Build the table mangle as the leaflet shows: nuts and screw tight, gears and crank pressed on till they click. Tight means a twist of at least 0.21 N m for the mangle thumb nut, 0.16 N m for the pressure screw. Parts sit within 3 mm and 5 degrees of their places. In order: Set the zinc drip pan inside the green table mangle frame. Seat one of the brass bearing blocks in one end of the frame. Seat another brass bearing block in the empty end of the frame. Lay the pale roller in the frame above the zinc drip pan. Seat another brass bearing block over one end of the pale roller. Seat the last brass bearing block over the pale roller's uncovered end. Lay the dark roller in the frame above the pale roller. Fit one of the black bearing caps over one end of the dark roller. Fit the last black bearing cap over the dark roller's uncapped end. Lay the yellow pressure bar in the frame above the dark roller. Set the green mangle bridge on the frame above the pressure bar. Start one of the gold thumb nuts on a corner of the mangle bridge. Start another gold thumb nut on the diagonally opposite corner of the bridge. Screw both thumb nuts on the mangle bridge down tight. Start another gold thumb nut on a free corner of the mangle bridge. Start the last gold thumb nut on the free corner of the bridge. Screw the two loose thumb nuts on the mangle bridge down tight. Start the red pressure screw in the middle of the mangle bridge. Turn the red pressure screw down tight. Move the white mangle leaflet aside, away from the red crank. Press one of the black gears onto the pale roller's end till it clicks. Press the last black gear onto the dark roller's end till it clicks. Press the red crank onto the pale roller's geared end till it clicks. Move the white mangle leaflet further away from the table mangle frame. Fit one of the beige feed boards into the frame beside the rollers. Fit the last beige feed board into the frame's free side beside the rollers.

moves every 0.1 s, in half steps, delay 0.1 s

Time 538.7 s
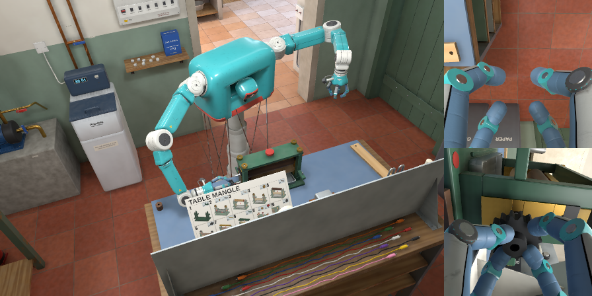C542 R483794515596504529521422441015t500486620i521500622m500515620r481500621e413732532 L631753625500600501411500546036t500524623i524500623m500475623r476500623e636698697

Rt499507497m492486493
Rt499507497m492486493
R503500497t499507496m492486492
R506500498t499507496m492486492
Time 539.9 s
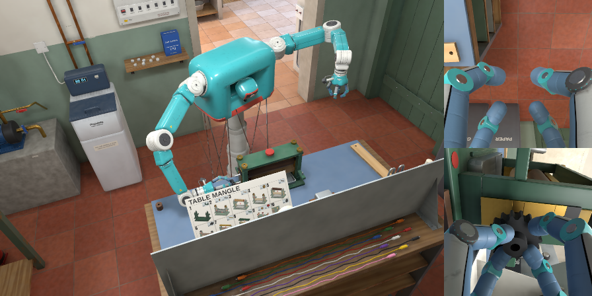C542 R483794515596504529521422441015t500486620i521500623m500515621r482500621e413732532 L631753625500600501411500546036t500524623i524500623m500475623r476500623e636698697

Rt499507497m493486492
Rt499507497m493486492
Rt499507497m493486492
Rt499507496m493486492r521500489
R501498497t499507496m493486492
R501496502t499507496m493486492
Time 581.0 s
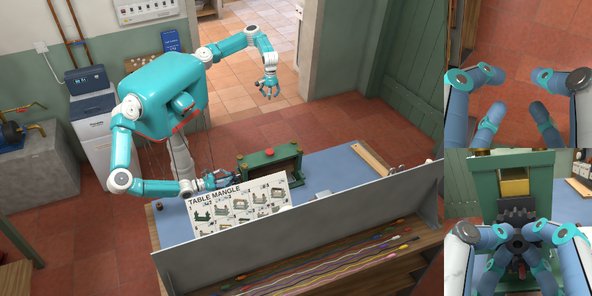C542 R486783515596504527514576436015t500486622i514500622m500514622r486500621e373746489 L545753635500600501402500519036t500524623i524500623m500475623r476500623e529698706

hold
R503496503
R506496504
R508496504
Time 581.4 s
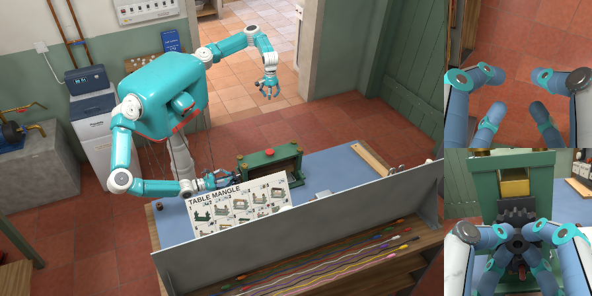C542 R486783515596505527514576436014t500486622i514500622m500514622r486500621e374747489 L545753635500600501402500519036t500524623i524500623m500475623r476500623e529698706

R512496504
R515496505
R501496502
hold
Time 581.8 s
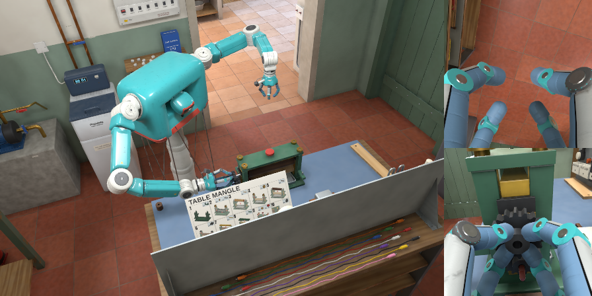C542 R487783515596505526514575436014t500486622i514500622m500514622r486500621e374747489 L545752635500600501402500519036t500524623i524500623m500475623r476500623e529698706

hold
hold
hold
hold
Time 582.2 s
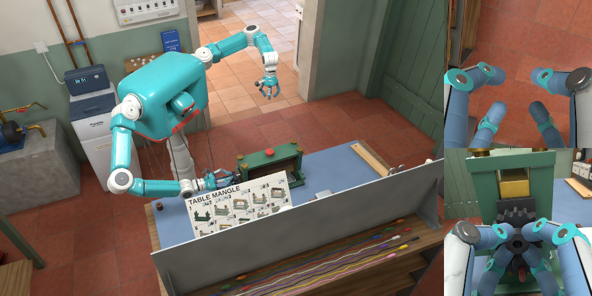C542 R487783515596504527514575436014t500486622i514500622m500514622r486500621e374747489 L545753635500600501402500519036t500524623i524500623m500475623r476500623e529698706

R503496503
R505496502
R503496503
hold
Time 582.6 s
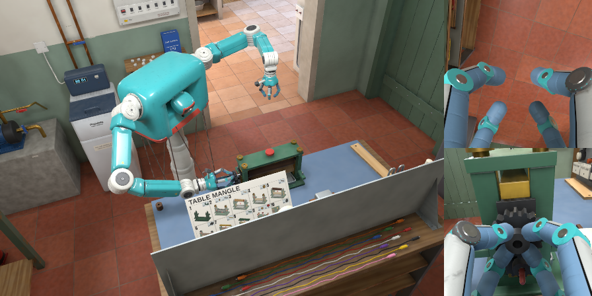C542 R488783515596505527514576436014t500486622i514500622m500514622r486500621e374747489 L545753635500600501402500519036t500524623i524500623m500475623r476500623e529698706

hold
R501498502
R505498502
hold
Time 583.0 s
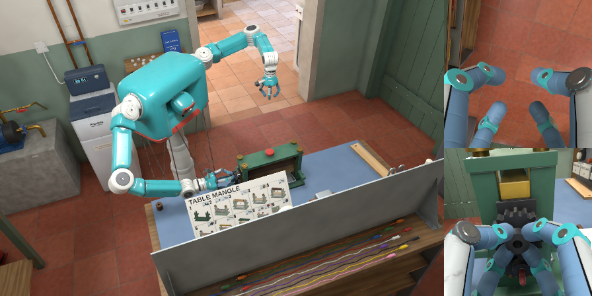C542 R488783515596504527514576436014t500486622i514500622m500514622r486500621e375747489 L545753635500600501402500519036t500524623i524500623m500475623r476500623e529698706

R501496502
hold
hold
R510498505
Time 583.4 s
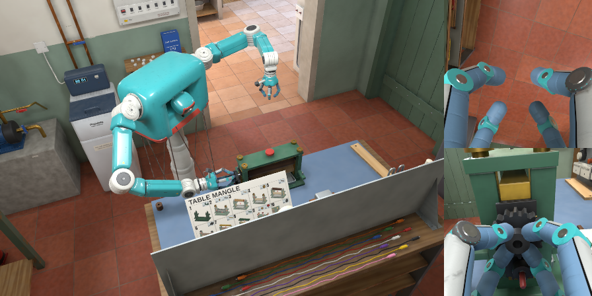C542 R489783516596505527514576436014t500486622i514500622m500514622r486500621e375748489 L545753635500600501402499519036t500524623i524500623m500475623r476500623e529698706

R524498509
R527498510
R522498509
R527498512
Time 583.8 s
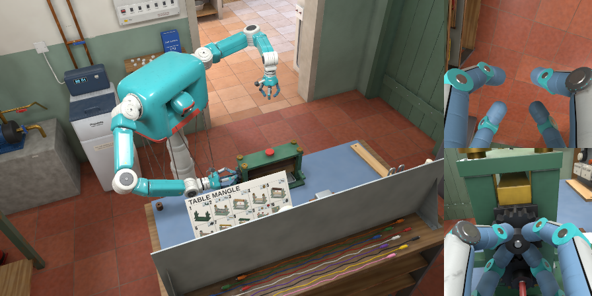C542 R492783516596504527514576436014t500486621i514500622m500514622r486500621e378749490 L545753635500600501402500519036t500524623i524500623m500475623r476500623e529698706

R534498513
R537498515
hold
hold
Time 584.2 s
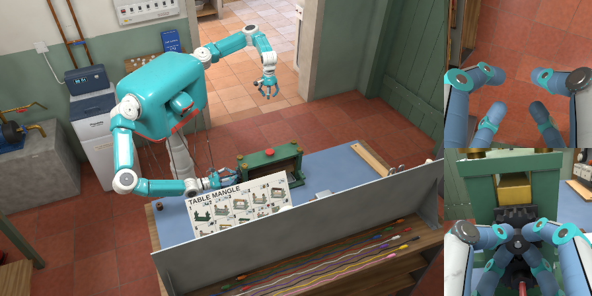C542 R492783516596504527515576436014t500486621i514500621m500514621r486500621e379749490 L544752635500600501402500519036t500524623i524500623m500475623r476500623e528698706

R518498509
R501498504
R494498500
R489498500
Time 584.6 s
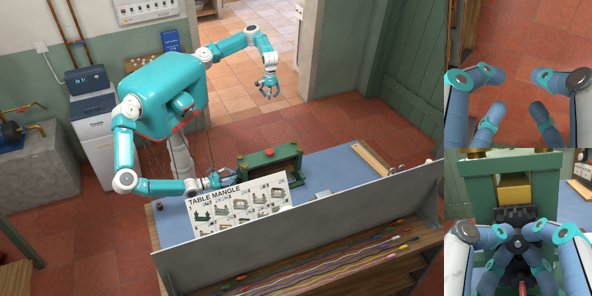C542 R492783516596504527515576436015t500486621i514500622m500514622r486500621e378749490 L545753635499600501402499519036t500524623i524500623m500475623r476500623e529698706

R489498500
hold
hold
Rt500510495i483500491m500483491r516500492
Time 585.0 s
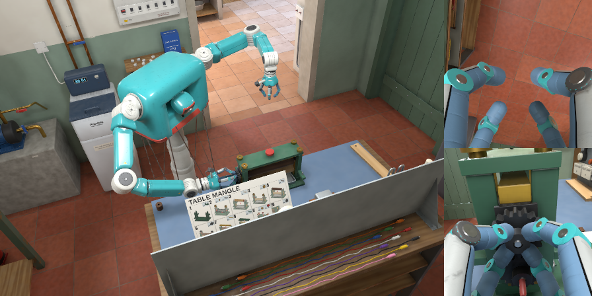C542 R491783516596504527514575436015t500486622i514500622m500514622r486500621e377748490 L545753635500600501402499519036t500524623i524500623m500475623r476500623e529698706

Rt500504498i494500497m500494497r506500497
Rt500499500i501500500m500501500r499500500
Rt500498500i502500500m500502500r498500500
Rt500497500i503500500m500503500r497500500
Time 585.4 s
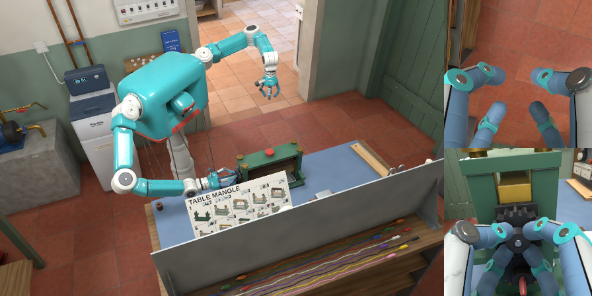C542 R491784516596504527514575436018t500484622i516500623m500516622r484500622e377748490 L545753635500600501402499519036t500524623i524500623m500475623r476500623e529698706

Rt500496500i503500500m500504500r496500500
R498498501t500493500i507500500m500507500r494500500
Rt500494501r494500501
Rm500505501r495500501
Rt500498501i503500501
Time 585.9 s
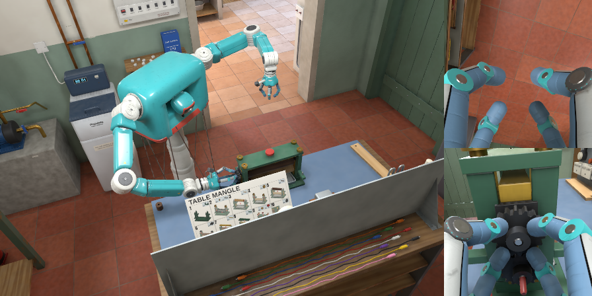C542 R490784516596504527514576436030t500478622i521500622m500522622r479500622e377748490 L545753635500600501402500519036t500524623i524500623m500475623r476500623e529698706

hold
hold
R474492492t500499500
R447482482498500501500
R438452475490498501500
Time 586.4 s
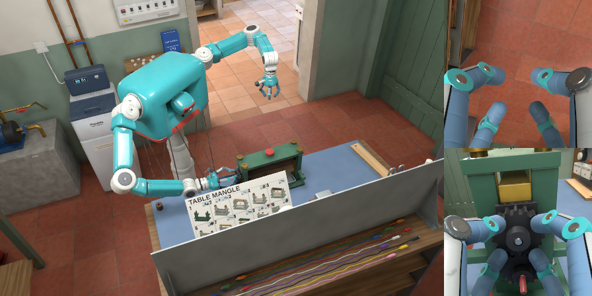C542 R489783516596505527514575436035t500476623i524500623m500524623r476500623e375747489 L545753635500600501402499519036t500524623i524500623m500475623r476500623e529698706

R443426471477498502500t500497500i503500500m500504500r496500500
R448446459451494506500
R447486446426490513500m500503500
R447508440416484515500
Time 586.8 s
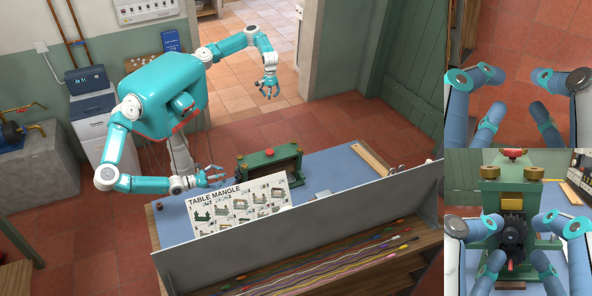C542 R476773509595513527514562423039t500473623i526500623m500526623r474500623e363733485 L545753635500600500402499519036t500524623i524500623m500475623r476500623e529698706

R448514442416478515500
R449516439419472516500
R448516437419468518500
R447514438421462517500
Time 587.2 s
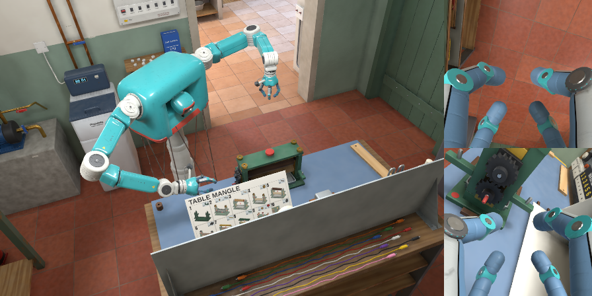C542 R465776495588540525524508403041t500473623i527500623m500527623r472500623e360713482 L545753635500600501402500519036t500524623i524500623m500475623r476500623e529698706

R447516438424456518500
R447516438429452521500
R446516436431448520500
R446516436435444521500
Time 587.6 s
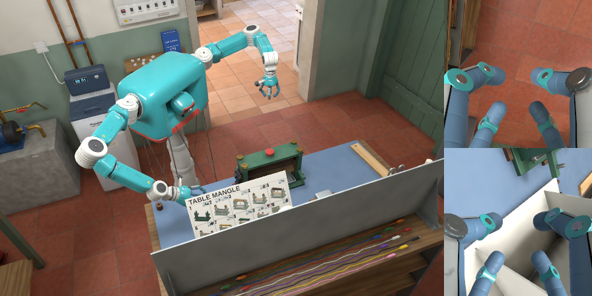C542 R453780481574564521554463424041t500473623i527500623m500527623r472500623e363696482 L545753635500600501402500519036t500524623i524500623m500475623r476500623e529698706

R446514436438440522500e520468504
R448514437443436524500e511490500
R448516437447434525500e504504499
R448516436452432525500e508508497
